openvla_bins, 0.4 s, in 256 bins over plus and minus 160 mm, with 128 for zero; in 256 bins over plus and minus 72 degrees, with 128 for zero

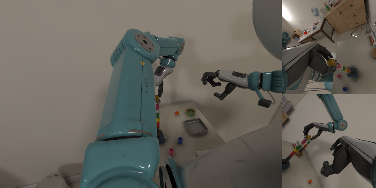R 275 -16 572, -40 47 79, -66 -74 11, 30, tips 16 16 107, 16 78 107, 6 44 74. L 67 14 614, 9 83 55, 67 -46 58, 30, tips 15 -24 125, 24 -69 126, 7 -70 126. Base. Camera 635, -9 -83 -55

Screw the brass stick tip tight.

128 128 128 128 128 128 80 128 128 128 128 128 128 128 128 128 128 128 128 128 129 129 14 128 123 127 128 137 127 128 134 128 128 128 128
